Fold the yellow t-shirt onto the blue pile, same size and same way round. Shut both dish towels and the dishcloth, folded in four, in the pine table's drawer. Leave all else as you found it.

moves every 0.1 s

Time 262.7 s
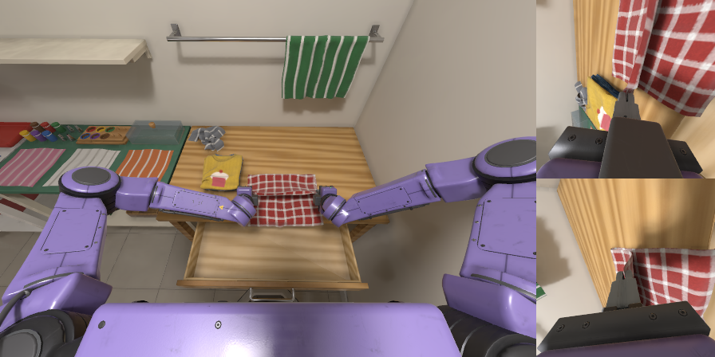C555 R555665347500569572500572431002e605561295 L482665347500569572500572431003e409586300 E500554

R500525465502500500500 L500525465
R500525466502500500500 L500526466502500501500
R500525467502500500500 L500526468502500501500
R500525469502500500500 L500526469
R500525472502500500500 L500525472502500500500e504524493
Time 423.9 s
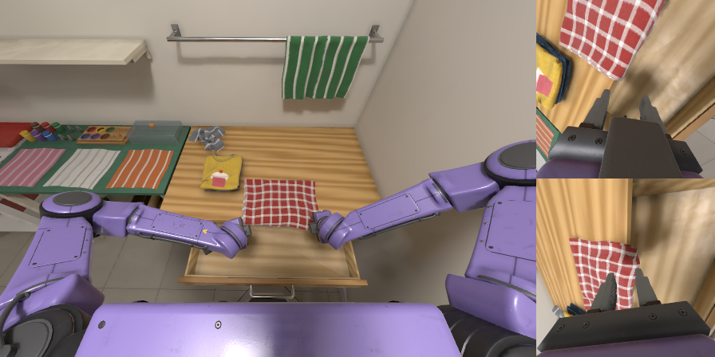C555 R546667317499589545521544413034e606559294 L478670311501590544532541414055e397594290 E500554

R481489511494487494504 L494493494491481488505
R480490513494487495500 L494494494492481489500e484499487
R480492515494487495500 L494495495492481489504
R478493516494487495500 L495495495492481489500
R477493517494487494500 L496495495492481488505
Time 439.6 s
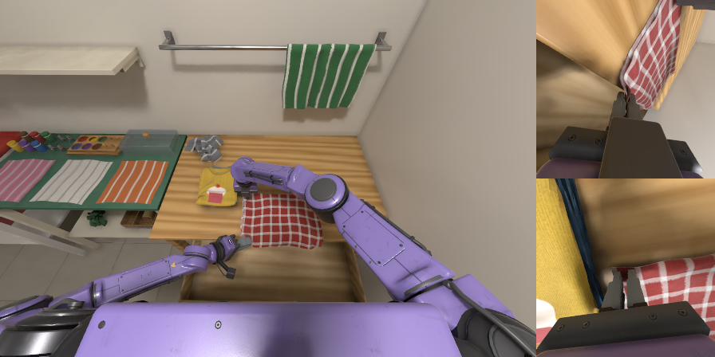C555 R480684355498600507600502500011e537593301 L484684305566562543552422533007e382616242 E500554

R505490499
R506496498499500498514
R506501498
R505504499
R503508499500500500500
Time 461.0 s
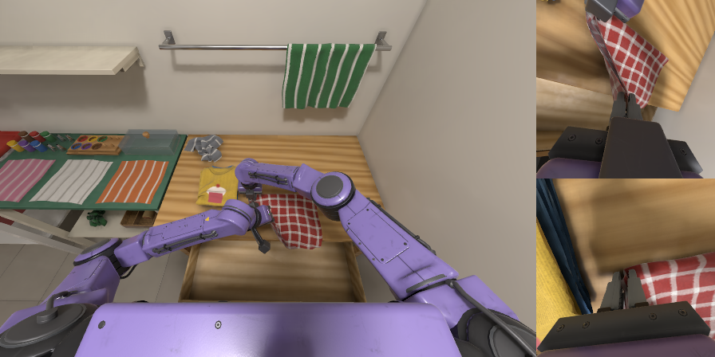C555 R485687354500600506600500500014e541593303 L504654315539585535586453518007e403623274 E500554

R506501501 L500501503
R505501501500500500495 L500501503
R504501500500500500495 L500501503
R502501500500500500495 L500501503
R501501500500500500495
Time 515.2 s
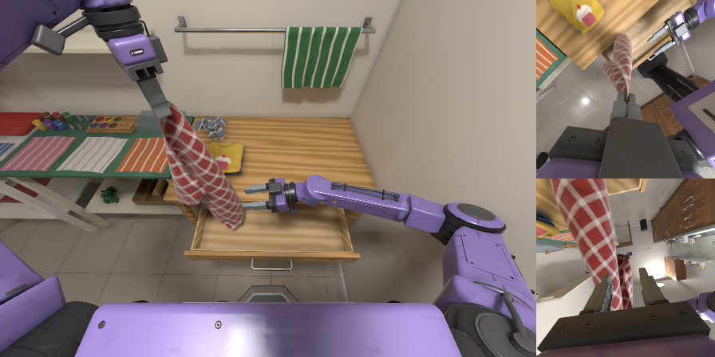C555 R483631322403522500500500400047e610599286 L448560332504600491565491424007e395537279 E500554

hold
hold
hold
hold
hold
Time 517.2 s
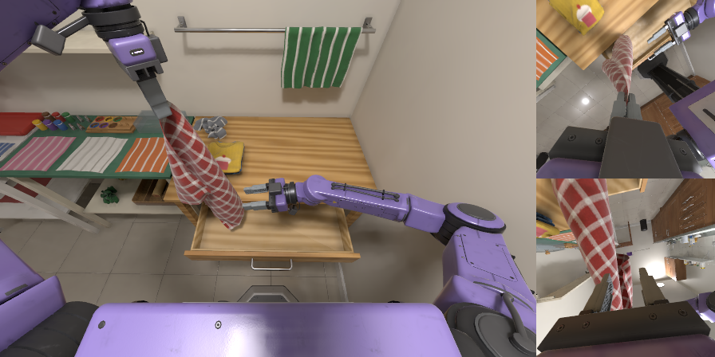C555 R483631322403522500500500400047e610599286 L448560332504600491565491424007e395537279 E500554

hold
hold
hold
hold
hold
R494496496500501501500
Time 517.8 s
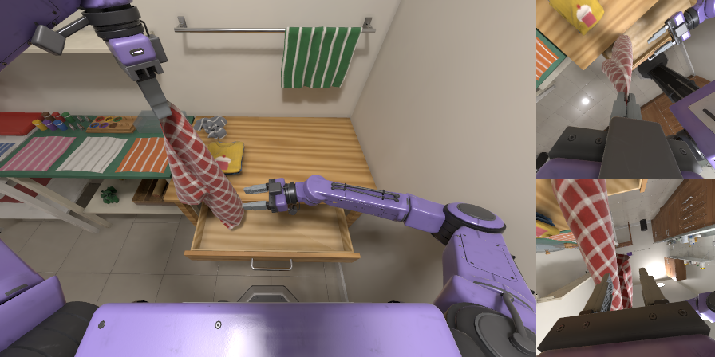C555 R483631322403522500500500400047e610599286 L448560332504600491565491424007e395537279 E500554

R487492492500502501500
R477488488500503500500
R471486487500504500497
R469489490500503500497
R468493493500503500500
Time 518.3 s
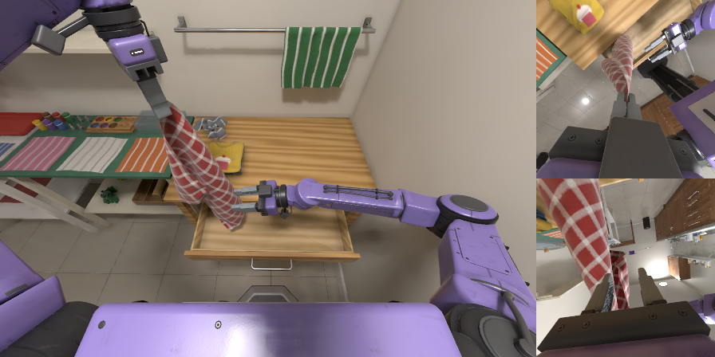C555 R475627318402522503497500400044e606596291 L448560332504600491565491424007e395537279 E500554

R469497498
R470499500
R474500502
R478500502
R483500505
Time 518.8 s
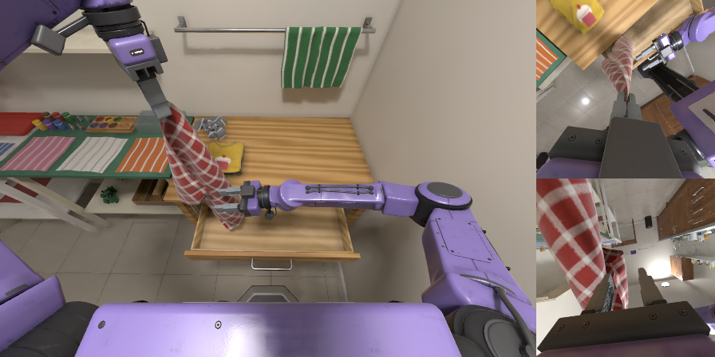C555 R463626318403522505495500400044e597595298 L448560332504600491565491424007e395537279 E500554

R487500507
R491500511
R494500513
R496501514
R498501512
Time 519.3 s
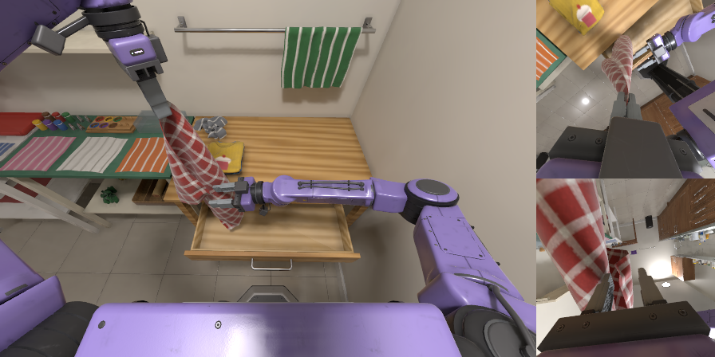C555 R459626322403522505495500400044e592595300 L448560332504600491565491424007e395537279 E500554

R499500507
R500500504
hold
hold
hold
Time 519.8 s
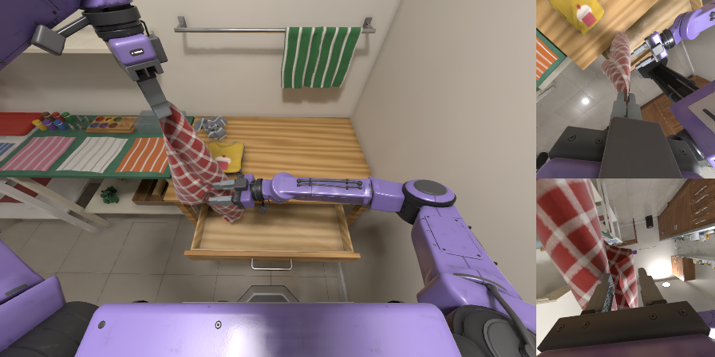C555 R459626324403522505495500400044e592596300 L448560332504600491565491424007e395537279 E500554

hold
hold
hold
hold
hold
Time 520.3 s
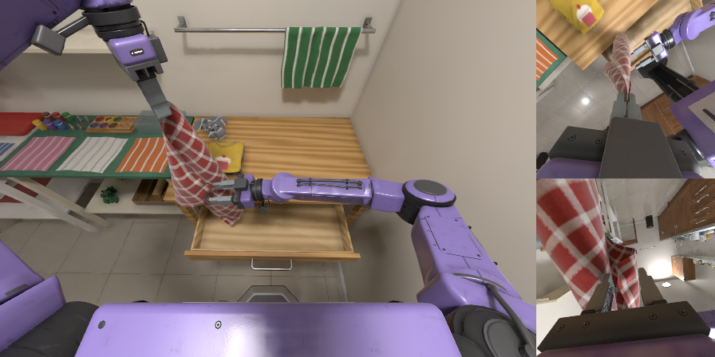C555 R459626324403522505495500400044e592596300 L448560332504600491565491424007e395537279 E500554

hold
hold
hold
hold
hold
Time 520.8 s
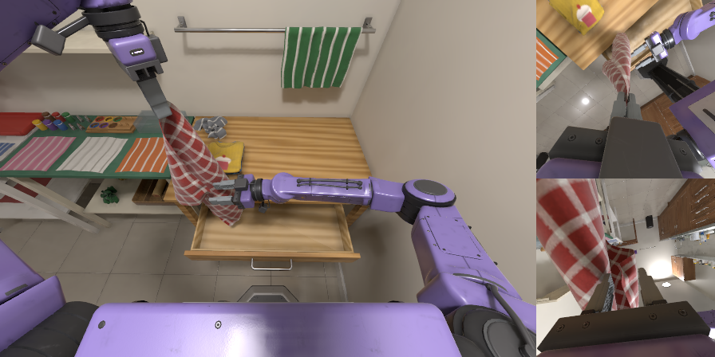C555 R459626324403522505495500400044e592596300 L448560332504600491565491424007e395537279 E500554

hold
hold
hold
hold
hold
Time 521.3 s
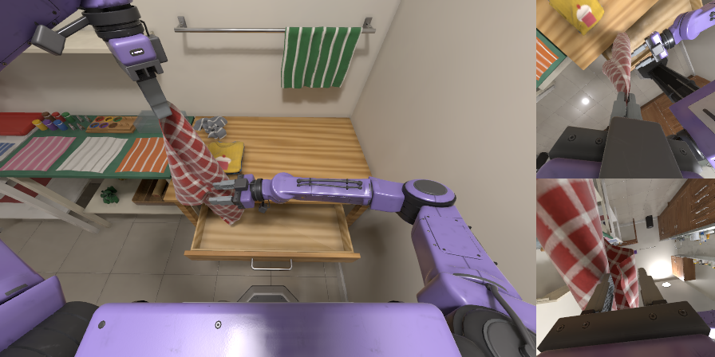C555 R459626324403522505495500400044e592596300 L448560332504600491565491424007e395537279 E500554

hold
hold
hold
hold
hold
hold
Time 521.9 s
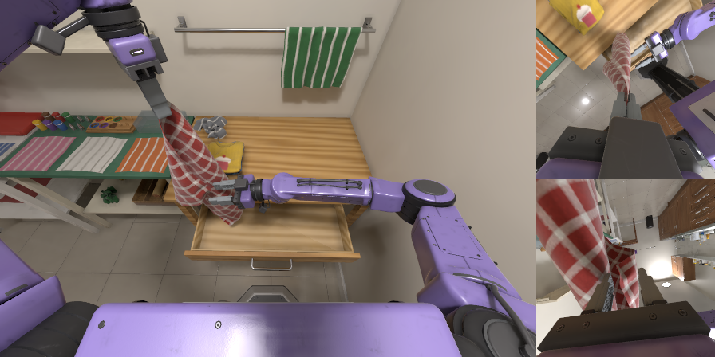C555 R459626324403522505495500400044e592596300 L448560332504600491565491424007e395537279 E500554

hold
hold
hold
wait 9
R497500500
R494501500
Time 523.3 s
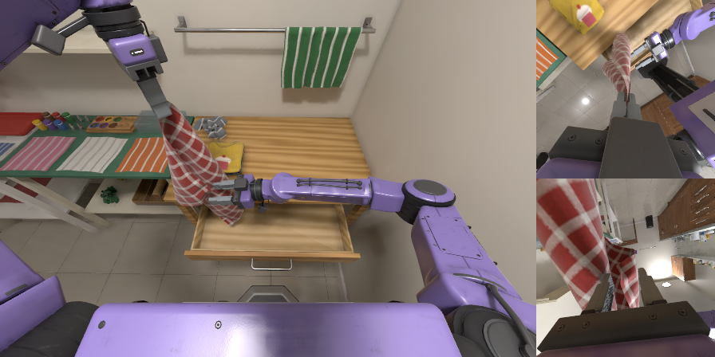C555 R459626324403522505495500400044e591596300 L448560332504600491565491424007e395537279 E500554

R490502501
R488503501
R486503501
R485503501
R485503501
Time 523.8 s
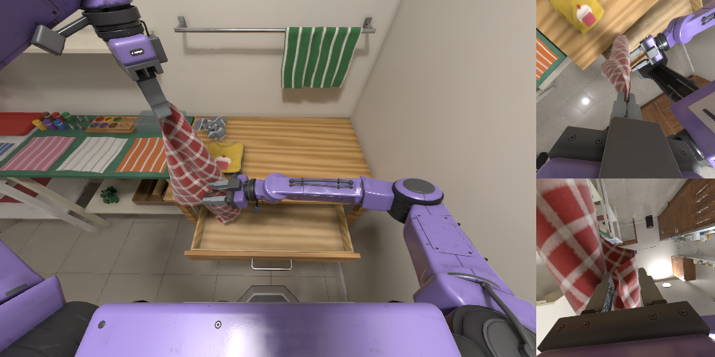C555 R453628325403522505495500400044e587597301 L448560332504600491565491424007e395537279 E500554

R485502501
R487502501
R490502501
hold
hold
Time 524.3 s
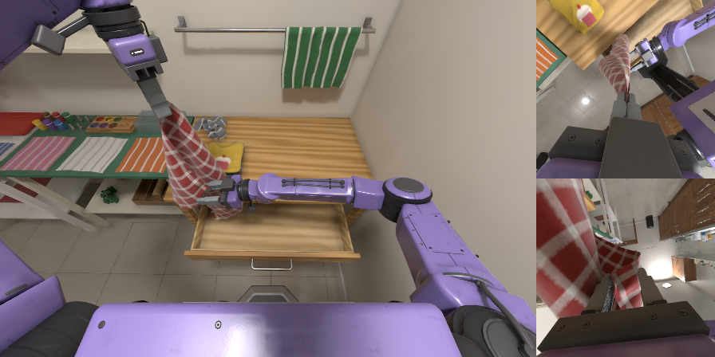C555 R449628325403522505495500400044e582597303 L448560332504600491565491424007e395537279 E500554

hold
hold
hold
R500499500500500500495
hold
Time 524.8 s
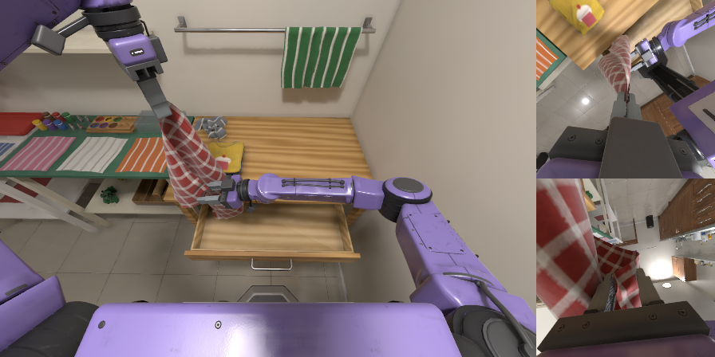C555 R449628325403522505495500400039e582597303 L448560332504600491565491424007e395537279 E500554

hold
R500500499
R500500499500500500490
R499500499
R499500499500500500490
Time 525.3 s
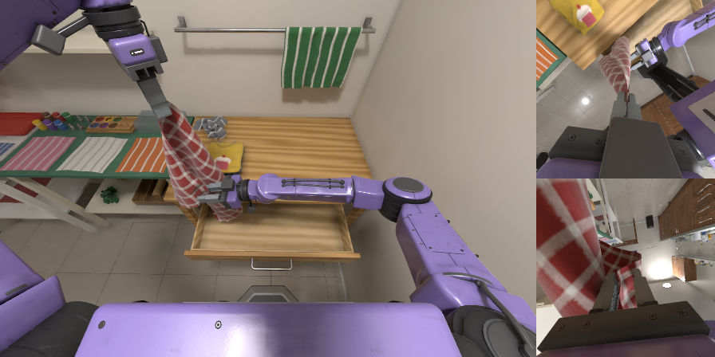C555 R449628325403522505495500400019e582597303 L448560332504600491565491424007e395537279 E500554

R499500499500500500490
R499500499500500500490
R499500499
R499500499500500500491
R499500499
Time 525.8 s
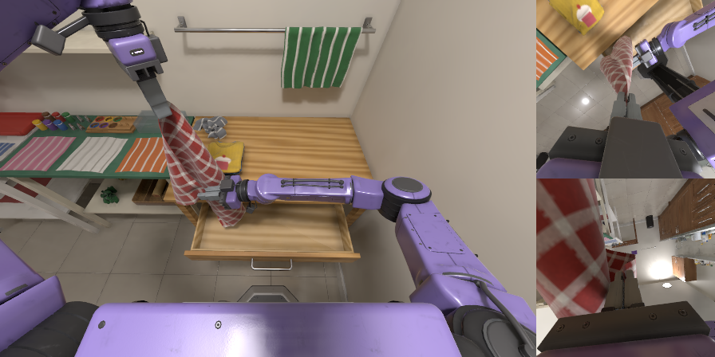C555 R448628325403522505495500400006e582597303 L448560332504600491565491424007e395537279 E500554

R499500499500500500495
hold
hold
hold
hold
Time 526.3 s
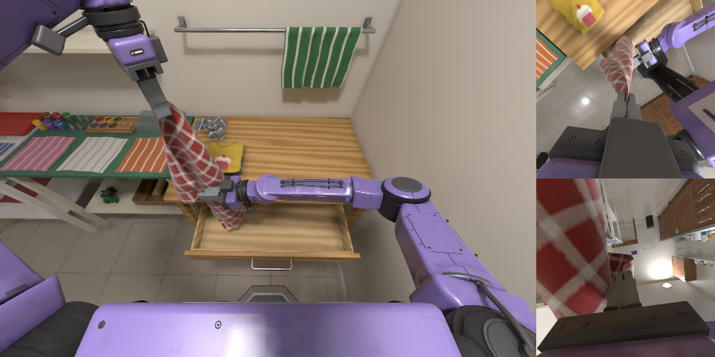C555 R448628325403522505495500400002e581597303 L448560332504600491565491424007e395537279 E500554

hold
hold
hold
hold
hold
